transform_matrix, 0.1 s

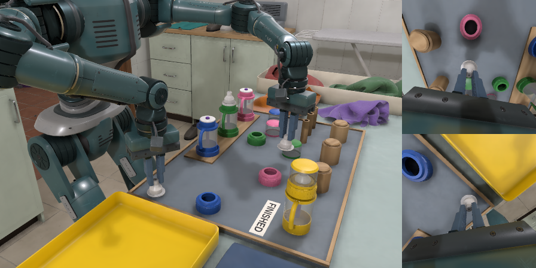R 336 -174 851, -1 0 -100, -56 -83 0, 14. L 563 100 900, 1 1 -100, -97 26 0, 14. Base. Camera 755 -716 1291, -43 79 -43, 88 48 0
right matrix: 0.827 -0.563 -0.006 0.336 -0.563 -0.827 -0.001 -0.174 -0.005 0.004 -1.000 0.851; gripper: 0.014
left matrix: -0.261 -0.965 0.006 0.563 -0.965 0.261 0.006 0.100 -0.007 -0.004 -1.000 0.900; gripper: 0.014
base: 0.000 0.000 0.000

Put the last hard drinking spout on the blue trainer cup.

right matrix: 0.827 -0.563 -0.004 0.336 -0.563 -0.827 0.000 -0.166 -0.004 0.003 -1.000 0.880; gripper: 0.009
left matrix: -0.111 -0.994 0.002 0.539 -0.994 0.111 0.011 0.127 -0.011 -0.001 -1.000 0.924; gripper: 0.009
